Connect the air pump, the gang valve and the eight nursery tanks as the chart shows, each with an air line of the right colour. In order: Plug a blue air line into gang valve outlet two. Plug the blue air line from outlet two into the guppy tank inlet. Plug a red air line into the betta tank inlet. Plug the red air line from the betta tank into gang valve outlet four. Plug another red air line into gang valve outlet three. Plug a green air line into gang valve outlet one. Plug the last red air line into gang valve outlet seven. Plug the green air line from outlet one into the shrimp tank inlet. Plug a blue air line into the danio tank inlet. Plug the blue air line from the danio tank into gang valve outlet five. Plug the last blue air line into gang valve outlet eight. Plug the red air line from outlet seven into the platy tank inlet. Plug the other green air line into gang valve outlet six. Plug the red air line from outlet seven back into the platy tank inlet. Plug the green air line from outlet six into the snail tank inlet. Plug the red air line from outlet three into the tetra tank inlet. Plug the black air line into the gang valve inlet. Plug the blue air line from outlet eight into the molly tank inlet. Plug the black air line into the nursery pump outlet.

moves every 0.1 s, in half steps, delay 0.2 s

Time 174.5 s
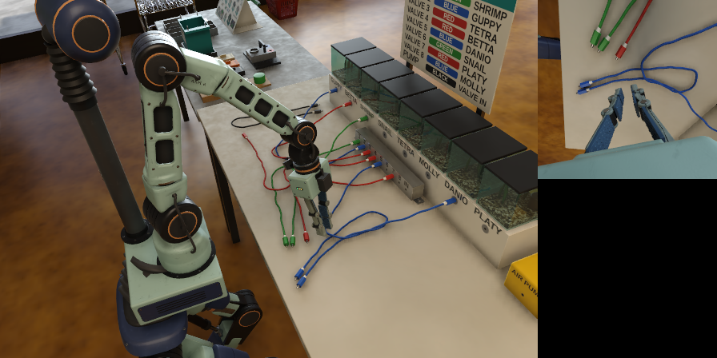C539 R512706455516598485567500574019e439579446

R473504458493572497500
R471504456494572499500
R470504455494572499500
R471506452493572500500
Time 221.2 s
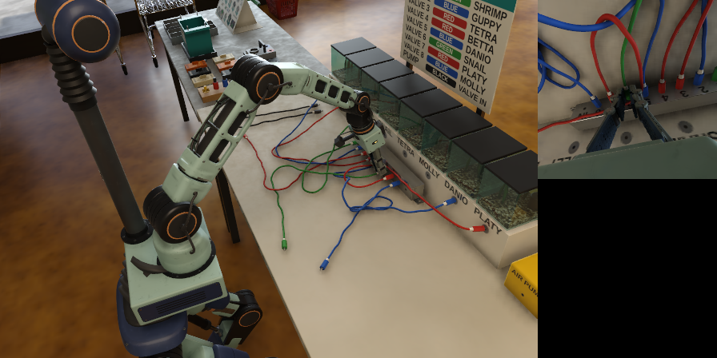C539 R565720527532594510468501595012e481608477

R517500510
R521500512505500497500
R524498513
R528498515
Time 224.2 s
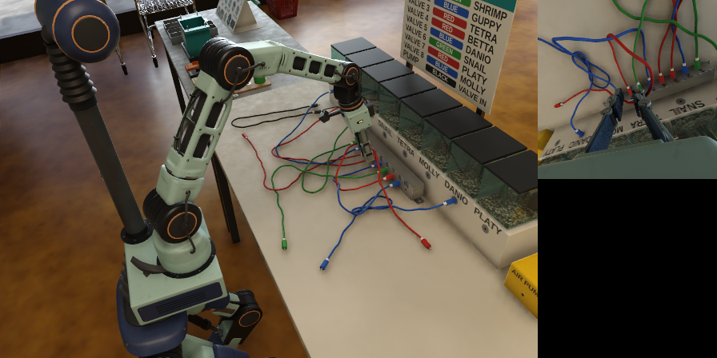C539 R551695516526596505486499599020e467594468

R484488484498506504500
R491494491
hold
R500502500
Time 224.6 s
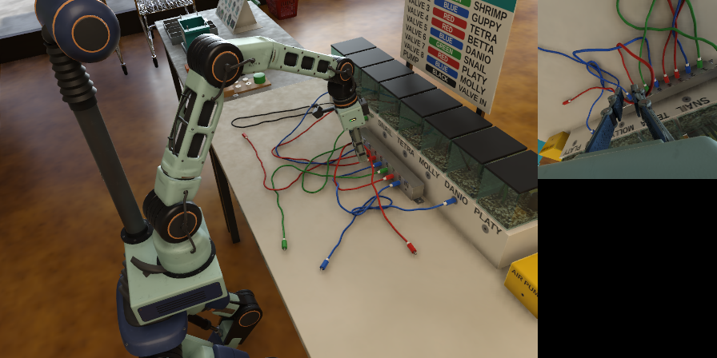C539 R546691511524597502493499600020e462590465

hold
hold
hold
hold
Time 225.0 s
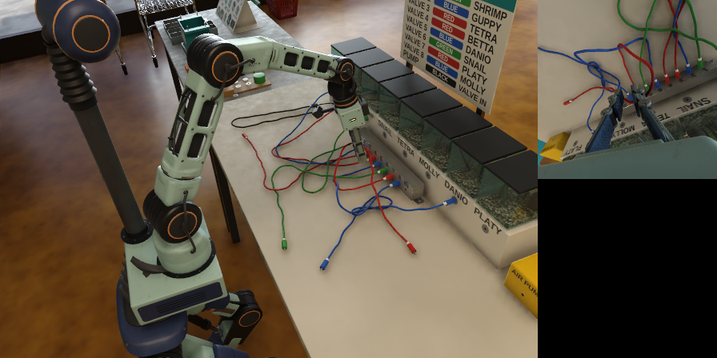C539 R546691511524597502493500600020e462590465

R499486481
R497472458500504500510
R503464424500518497500
R512468403500534497500
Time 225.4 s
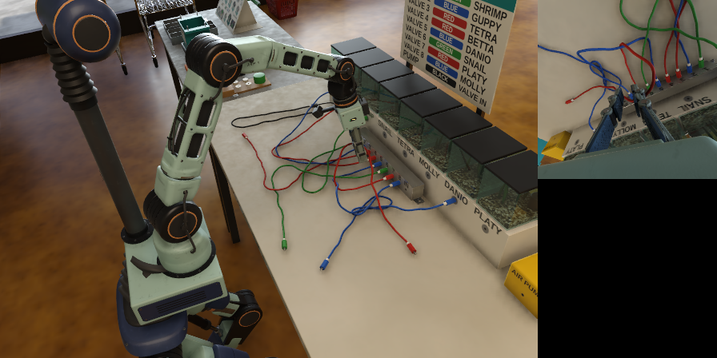C539 R546689508524597502493500600020e461589464

R527496397500552497500
R539526406498564497500
R546540416497568495500
R545534421497570495500
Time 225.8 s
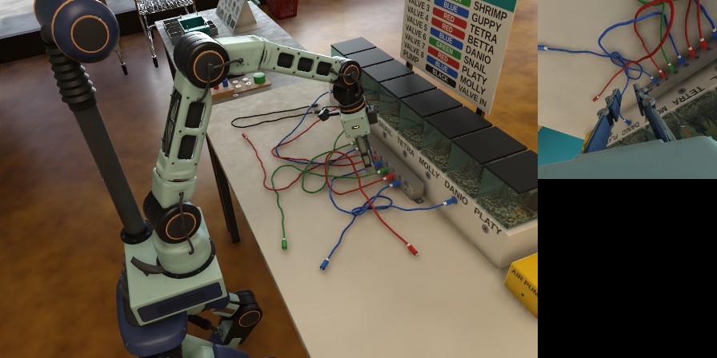C539 R549686488525597495523499597030e457586458

R544532420497570495500
R545538421495570496500
R543546423495570496500
R543556425495568496500
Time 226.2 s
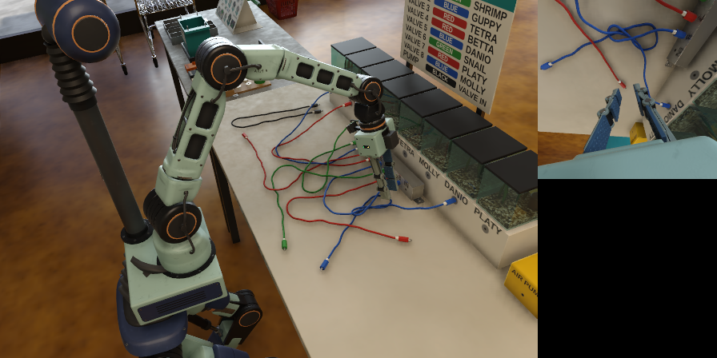C539 R559694470521596480569500572030e465591463

R540572432495560496500
R533582442495550496500
R518568467496532498500
R506546488499514498500
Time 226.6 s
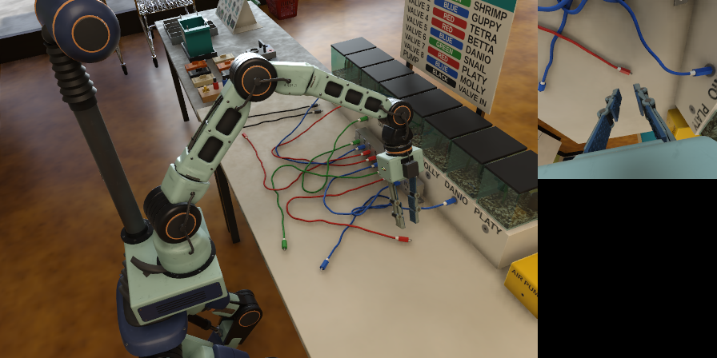C539 R568708455510594469595500532030e479602468

R502522499
R500508500
hold
hold
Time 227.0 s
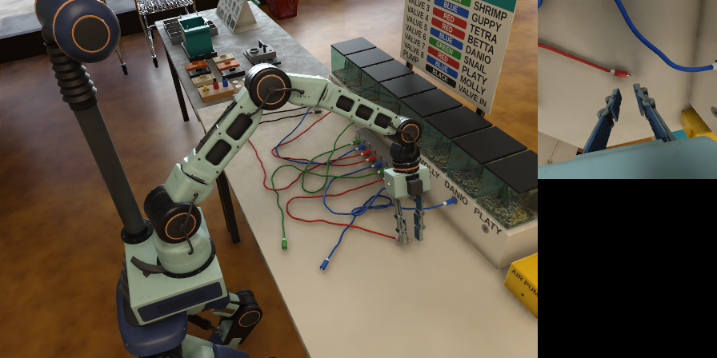C539 R569716452507594467598500521030e486610471

hold
R498490504500488500500
R495482506500474500500
R491480511500452500500
R487486516500434500500
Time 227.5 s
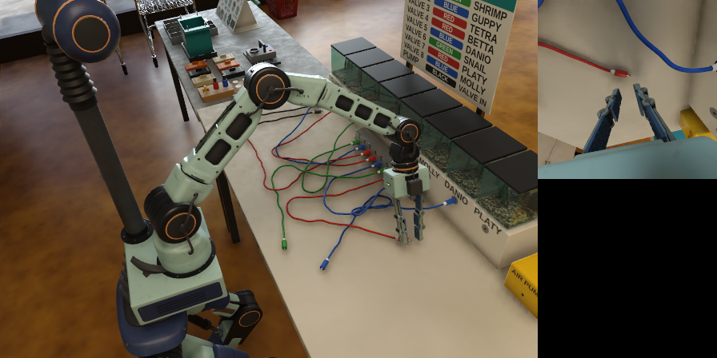C539 R569716452508594467597500525030e485609470

R485492520500426500500
R485498520500424500500
R486508518500426500500
R488514514500432500500
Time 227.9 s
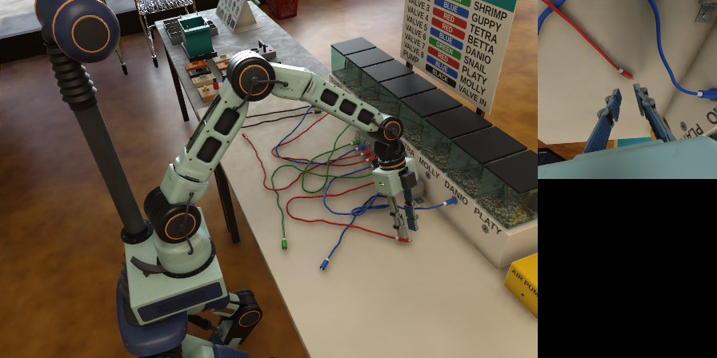C539 R567713455522594474576500564030e477600466

R493518510500452500500
R498516504500474500500
R500510503501488502500
R499506498501494502500
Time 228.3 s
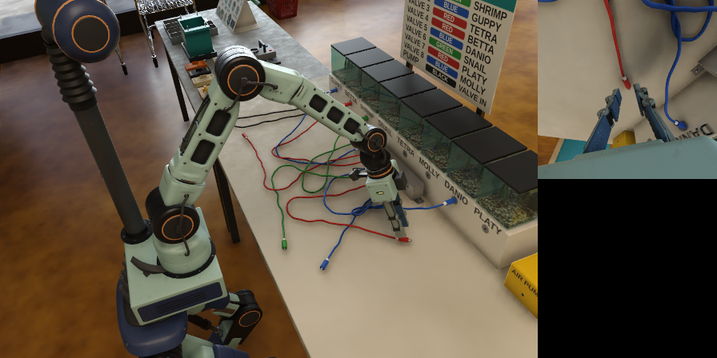C539 R564715458532594487538500593030e474595457

hold
hold
hold
R500508500500500500500
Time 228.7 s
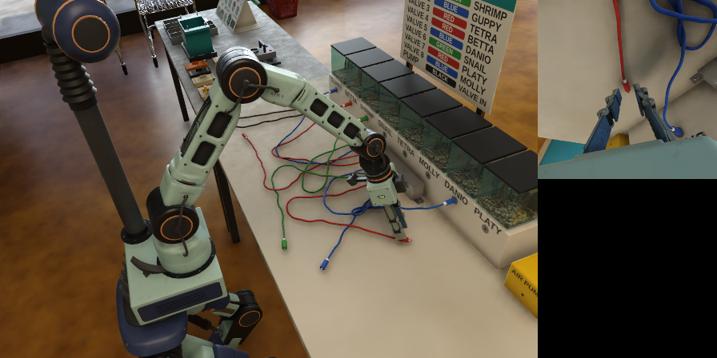C539 R564717459533594489531500595030e475595456

R499516498500498500500
R499522498
R499524498500498500500
R500522500
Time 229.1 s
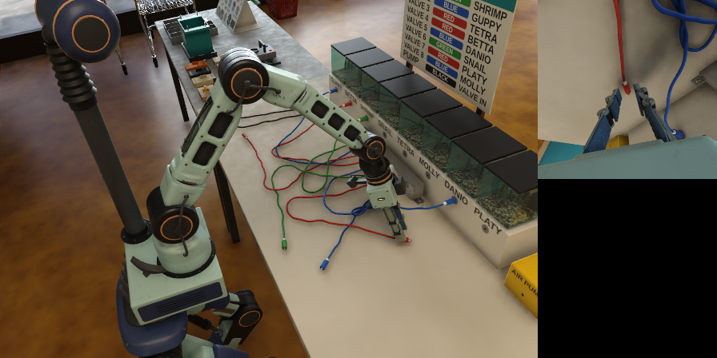C539 R564719458533594490531500595030e475595456

R499516498
R500510500
R498506501
hold
